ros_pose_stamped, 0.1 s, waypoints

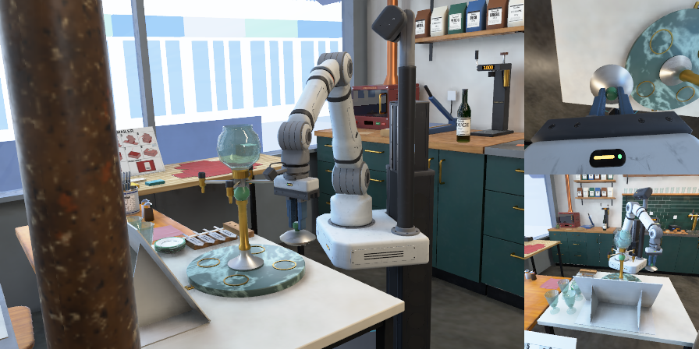R 319 426 193, 1 0 -100, 66 -75 0, 21. Base. Camera 495 1560 557, -8 -98 -20, -99 9 -5
pose: {position: {x: 0.3195, y: 0.4258, z: 0.1932}, orientation: {x: -0.936, y: -0.352, z: -0.004, w: 0.000}}
gripper: {position: 0.0206}
base: {forward: 0.0000, left: 0.0000, turn_left: 0.000}

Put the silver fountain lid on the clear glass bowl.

pose: {position: {x: 0.3290, y: 0.4099, z: 0.2530}, orientation: {x: -0.933, y: -0.360, z: -0.003, w: -0.002}}
gripper: {position: 0.0015}
base: {forward: -0.0001, left: 0.0001, turn_left: 0.001}
